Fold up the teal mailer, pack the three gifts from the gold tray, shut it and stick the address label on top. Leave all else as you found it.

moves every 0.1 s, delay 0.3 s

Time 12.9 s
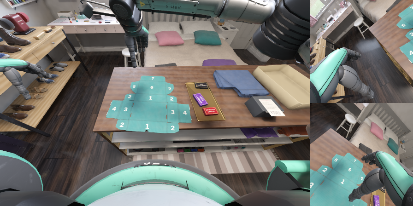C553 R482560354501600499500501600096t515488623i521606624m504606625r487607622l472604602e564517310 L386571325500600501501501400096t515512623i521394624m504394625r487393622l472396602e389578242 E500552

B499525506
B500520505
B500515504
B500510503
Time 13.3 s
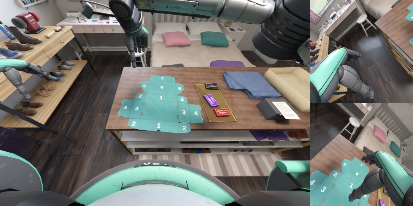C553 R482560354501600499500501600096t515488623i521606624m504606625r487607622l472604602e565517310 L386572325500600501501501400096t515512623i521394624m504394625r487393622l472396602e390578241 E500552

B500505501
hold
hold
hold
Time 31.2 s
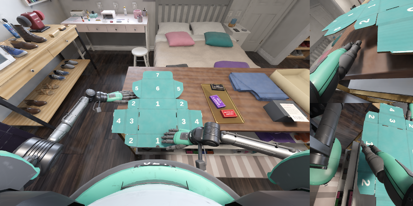C553 R536640283523597492410524536030t555604574i527643597m504653602r483645597l460623585e624566251 L453650358530594513413533463029t555396574i527356596m504347602r482355598l460377585e419590272 E500552

L535505510499506498500
Rm500498502 L535504509
R502501502 L533503507500502500500
R502492502 L521503505
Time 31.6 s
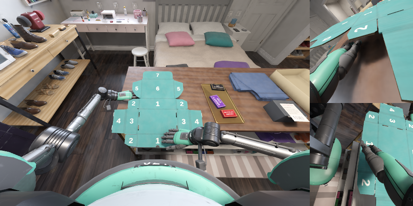C553 R536640283523597492410524536030t555604574i527643597m504653601r483645597l460623585e624566251 L469651361536593510411537473029t555396574i527356596m504347602r482355598l460377585e429589281 E500552

R501482505499500499500
R500478516498501497500m500501500
R499479528497501494500
R499481540496502491500
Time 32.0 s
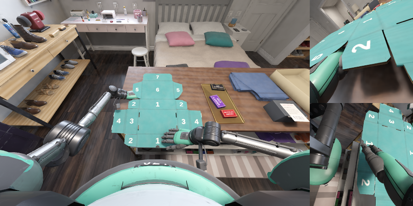C553 R536638283523597492410524536029t555604574i527643597m505652602r482645597l460623585e624566251 L480651362536593508411537475029t555396574i527356596m504347602r482355598l460377585e433589282 E500552

R498483546495502490500e478516536
R497489544495502491500
R498497537496502492500
R501510521
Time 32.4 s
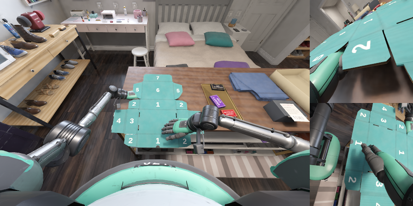C553 R536628293531594488413533537030t555604574i527643597m505653602r482645597l460623585e620569260 L480651362537593508411537475029t555396574i527356596m504347602r482355598l460377585e433589282 E500552

R503522506
R506527499m500500499
R507527498
R505521498m500498503
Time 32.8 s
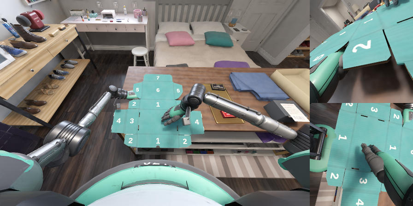C554 R536626307540590482418544537030t555604574i527643597m505653602r482645597l460623585e611574271 L480651362537593508411537475029t555396574i527356596m504347602r482355598l460377585e433589282 E500552

R503514499m500495506
Rm500494508
hold
R502510499m500492509 L500501507500500501500
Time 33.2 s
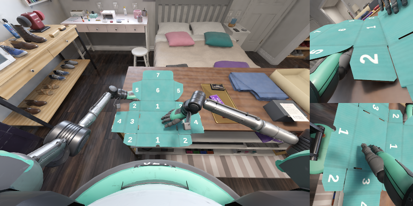C553 R537633308537592485417540538032t555604574i527643597m504658595r482645597l460623585e612574269 L479651362537593508411538475029t555396574i527356596m504347602r482355598l460377585e433589283 E500552

Rm500492510 L503488513501503502500
R502511499m500491511 L506473517503506501500
R502511499495500493500 L509469511502510499500
L509473500500514499500
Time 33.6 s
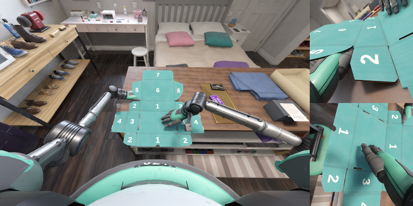C553 R537633308535592486416538538032t555604574i527643597m504657596r482645597l460623585e613574268 L480650363537593508410538476029t555396574i527356596m504347602r482355598l460377585e433588284 E500552

Rm500491511 L510476491499514500500
Rm500490511 L511478484499511502500t500499499
Rm500489512 L509480473499505507500e466513469
R503512498m500490511 L507484468499500510500t503500498e460513463
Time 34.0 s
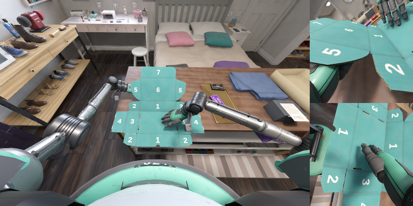C553 R537633308535593486416538539031t555604574i527643597m505657598r482645597l460623585e613574268 L484635363539592504408539493029t554396575i527356596m504347602r482355598l460377585e433585287 E500552

Rm499488513 L504492478499499507500
L503499494
Rm500487514 Lt506502499
Lt505501500
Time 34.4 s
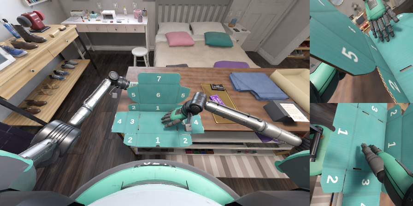C553 R537633308535593487416538539031t555604574i527643597m505656599r482645597l460623585e613574268 L487627351528596501404528498028t552395574i527356596m504347602r482355598l460377585e423588279 E500552

R504513498495500494500m500486514
R504518496498502499500m500486514 Lt504502500
R505523493501504505500m500485515 L500502501500500501500t502501500
R506526492502505507500 L502499486497497504500t499500500
